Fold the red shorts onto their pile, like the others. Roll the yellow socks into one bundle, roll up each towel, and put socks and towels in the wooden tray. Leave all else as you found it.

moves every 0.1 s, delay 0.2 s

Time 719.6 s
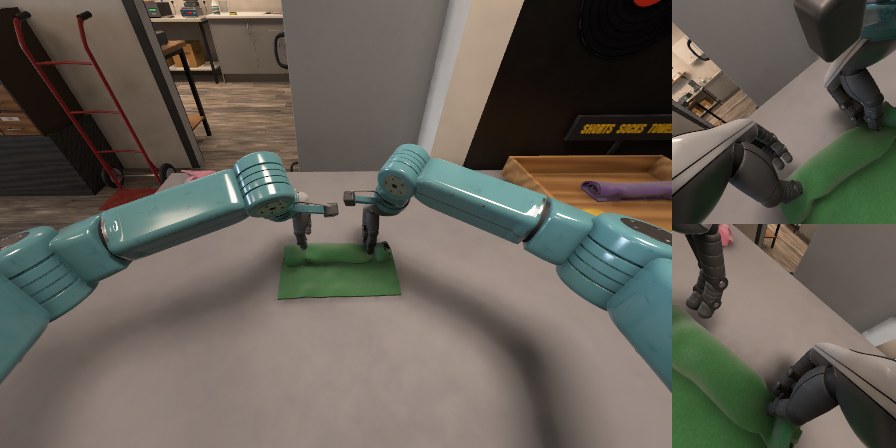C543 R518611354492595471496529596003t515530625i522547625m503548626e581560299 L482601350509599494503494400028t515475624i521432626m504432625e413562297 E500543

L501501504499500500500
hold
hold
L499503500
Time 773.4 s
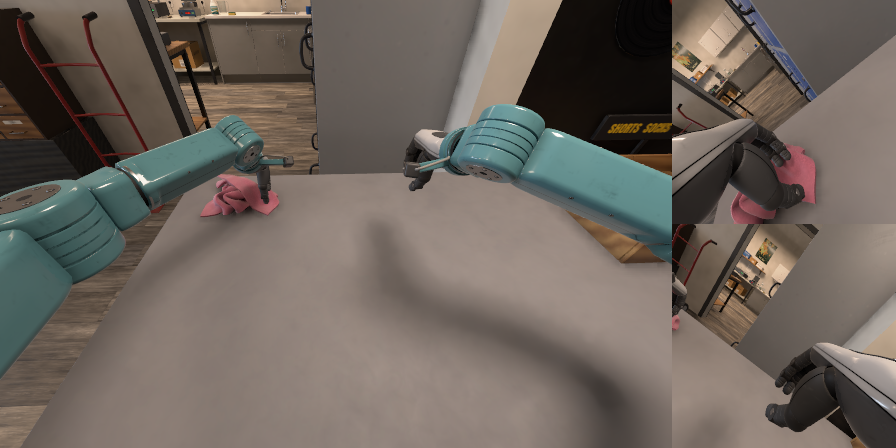C543 R537572363490594533500466594025t515527624i521567626m505567625e605552288 L453604392499600502519502402038t515479624i521427626m504426625e424551302 E500543

L498512503
L497512502
L497510501
L499506501
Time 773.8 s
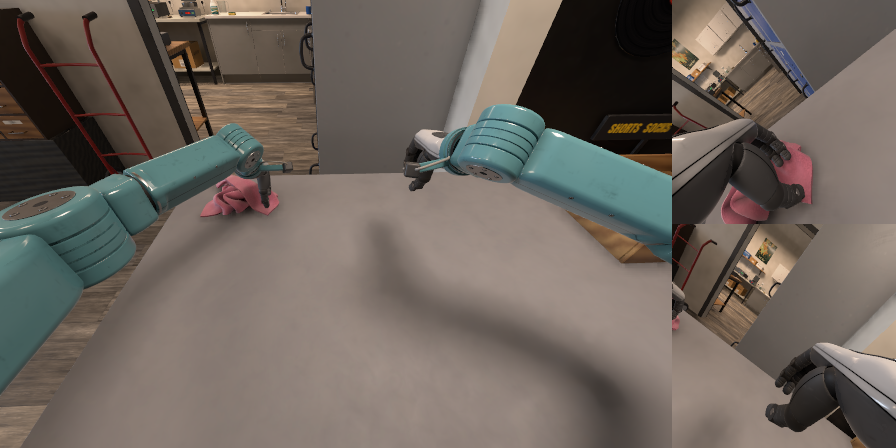C543 R537572363490594533500466594025t515527624i521567626m505567625e605552288 L452609393500600501519501402038t515479624i521427626m504426625e427554302 E500543

L500503501
hold
hold
hold
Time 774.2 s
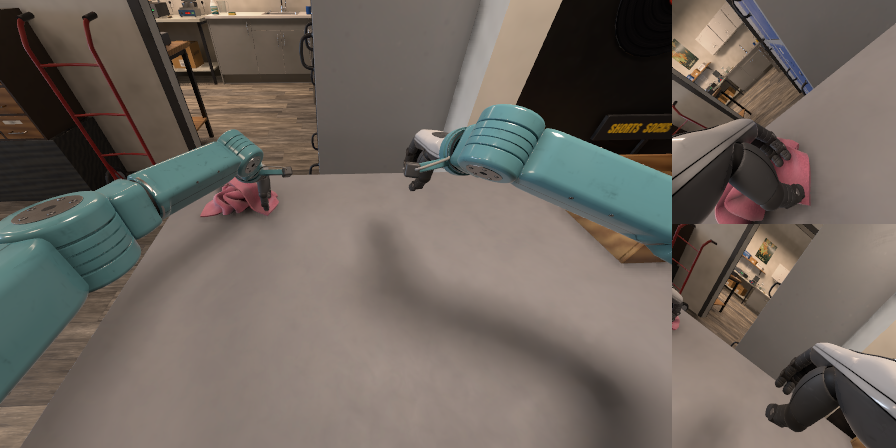C543 R537572363490594533500466594025t515527624i521567626m505567625e605552288 L452611393500600501519501402037t515479624i521427625m504426625e427555302 E500543

L500501500
L500502500
L500504500
L500505500i500499500
L500506500
L500507500
